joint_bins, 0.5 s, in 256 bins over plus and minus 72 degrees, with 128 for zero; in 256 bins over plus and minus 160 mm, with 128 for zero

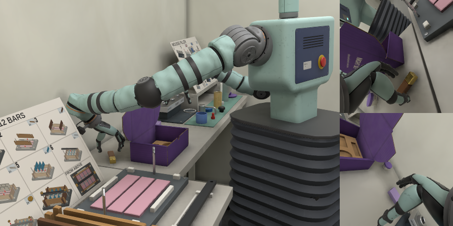R joints 42 0 -25 91 56 -101 26, 490 53 934, 0 0 -100, 65 76 0, 81, tips 13 -10 103, 18 89 104, 3 90 105. L joints 33 59 -26 53 142 -117 -99, 427 462 845, 21 -12 -97, 50 87 0, 55, tips 13 -7 104, 18 -73 105, 3 -77 105. Torso joints 297. Base. Camera -675 1219 1335, 70 -67 -26, -69 -72 -1

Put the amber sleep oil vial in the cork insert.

128 128 128 128 128 128 128 255 128 128 128 128 128 128 128 128 128 129 128 121 128 127 124 139 121 128 124 128 128 133 128 128 133 128 128 128 128 128
